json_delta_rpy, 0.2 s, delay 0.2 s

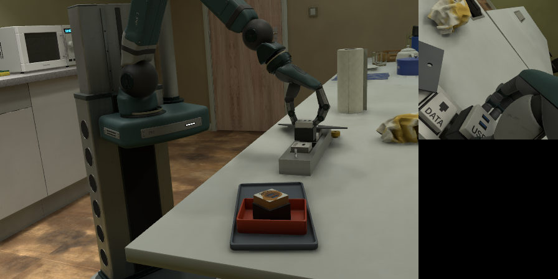R 530 199 98, 6 -10 -99, 85 52 0, 35, tips 15 21 124, 21 71 125, 4 72 125. Base. Camera 1216 -565 318, -80 55 -24, 58 81 -8

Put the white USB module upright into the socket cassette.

{"arm": {"position": {"x": -0.1, "y": 0.1, "z": -3.9}, "grip": 0.22}}
